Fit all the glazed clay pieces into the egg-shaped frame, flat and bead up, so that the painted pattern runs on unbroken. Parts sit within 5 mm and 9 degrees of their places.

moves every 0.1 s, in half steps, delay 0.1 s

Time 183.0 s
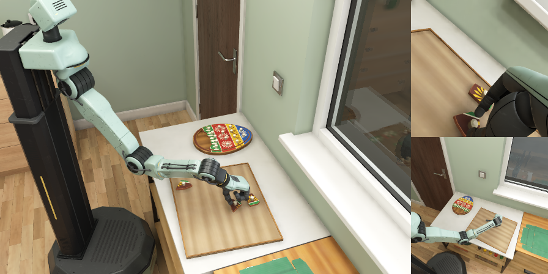C537 R527810544500600500593500537010t519535649i521577651m508552590r487549579e428774568

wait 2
R500500500
hold
Rt500501500i500498500
Rt500505500i500494500
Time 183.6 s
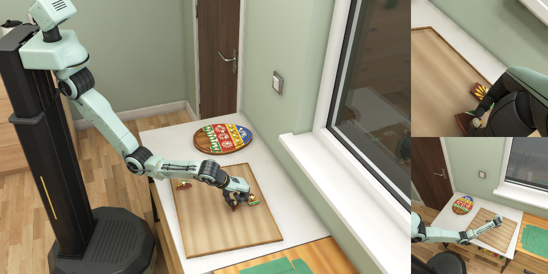C537 R527811544500600500593500537010t519536649i521576651m508552590r487549579e427774568

Rt500506500i501493500
Rt500505500i501493500
Rt500501499i501496499
Rt500504499i500494498m500500499
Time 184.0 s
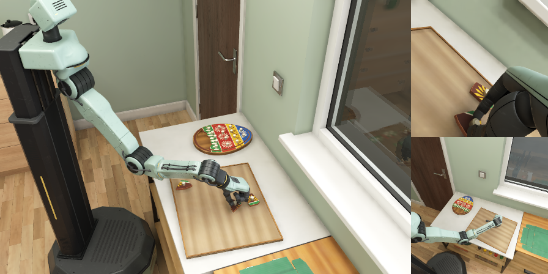C537 R527811544500600500593500537003t520539649i522571651m508552590r487549579e427774568

Rt501509498i501491497m500500496r500500497
Rt501512497i501490497
R500498500m500500496r500500496
R500482500t501512496i502488496m500500496r500500497
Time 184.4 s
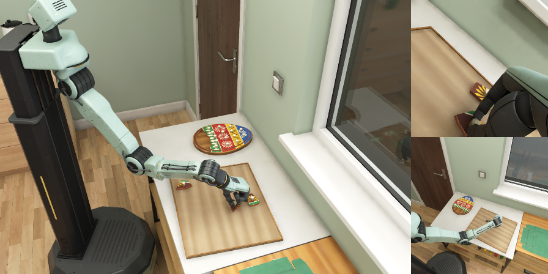C537 R527811544500600500593500537002t520541649i521570651m508552586r487549576e427774568

R500460500t501511497m500500496r500500497
R497452508m500500496r500500497
R495456521500502500500m500500496r500501497
R488468542500506500500m500500496r500501497
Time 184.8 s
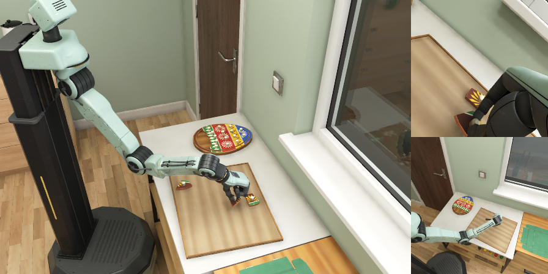C537 R526802546500600499593500537002t520540649i521570650m508553580r487549572e428773568

R481478565503508501500
R475486589501508502500m500501497r500501497
R471490607500510500500
R468492615500512500500
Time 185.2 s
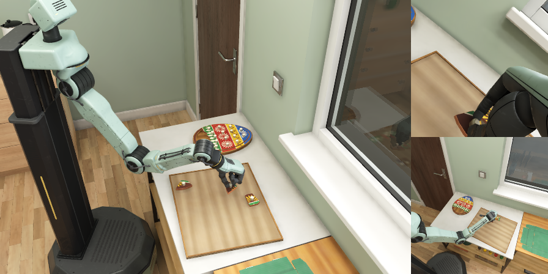C537 R521798564501600500595500530002t520540649i521570650m508554577r487550569e423781579

R468492615501512502500r499502499
R468494615501512502500
R468496615501512502500
R468496615501512502500
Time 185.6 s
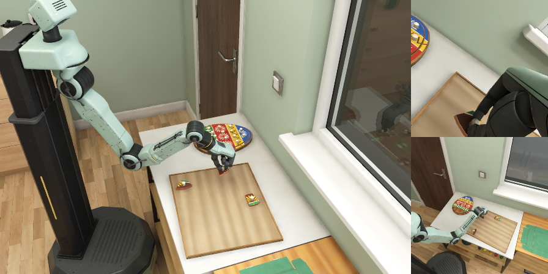C537 R514797589500600500598500520002t520540649i521570650m508554576r486552568e415787592

R468498615500512500500
R466500615500512500500
R468500615503512501500
R468502615503512501500
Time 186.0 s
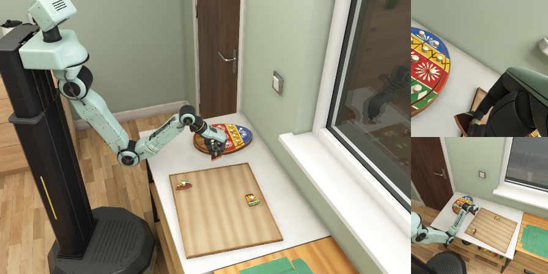C537 R507797615500600500599500511002t520540649i521570650m508554576r486552568e409791603

R468506615501512502500
R468506615500512500500
R468506615500512500500
R468508615501512502500
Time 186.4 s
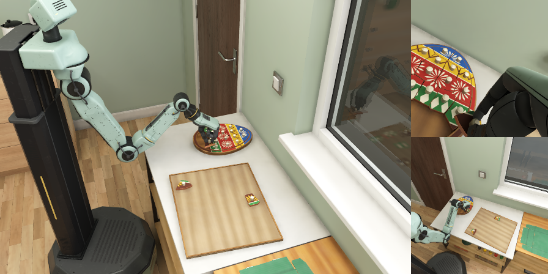C537 R500798640500600499600500501002t520540649i521570650m508554576r486552568e404792613

R468508615503510501500
R469508603503510501500
R474506587500508500500
R482510563500506500500
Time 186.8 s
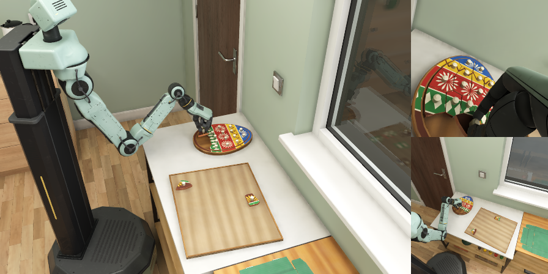C537 R493800663500600500600500493002t520540649i521570650m508554576r486552568e403791622

R488516539
R496526518503502501500
R499538507
R500532500500500500500
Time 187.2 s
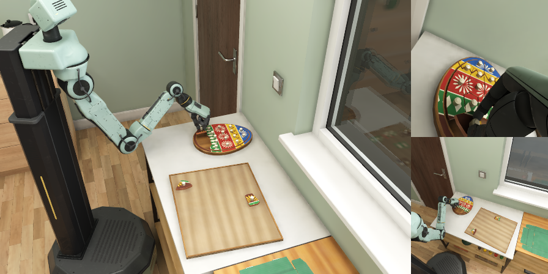C537 R491806669500600501600500491002t520540649i521570650m508554576r486552568e401791624

R499514498
hold
hold
hold
R500500500500498500500
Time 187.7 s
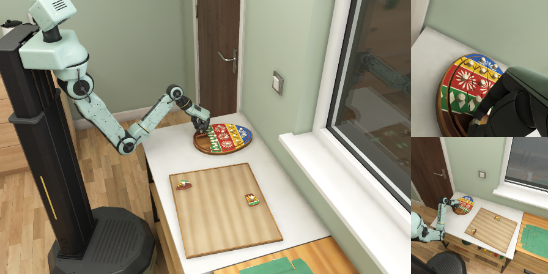C537 R491807669500600500600500491002t520540649i521570650m508554576r486552568e400792623

R501502502500494500500
R500504500
R499506498500498500500
R500508500
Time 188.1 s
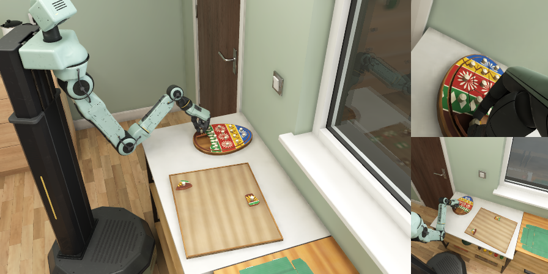C537 R491808669500600500600500493002t520540649i521570650m508554576r486552568e399792622

R503508501
R503508501
R501508502
hold
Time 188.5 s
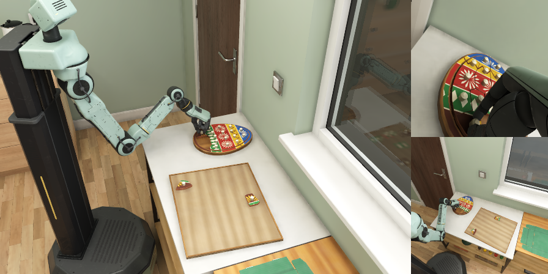C537 R492810669500600500600500494002t520540649i521570650m508554576r486552568e399792622

hold
Rt502510497i502490497
Rt501505499i501496499
Rt500499500i499500500
Ri499500500
Rt500499500i500501500
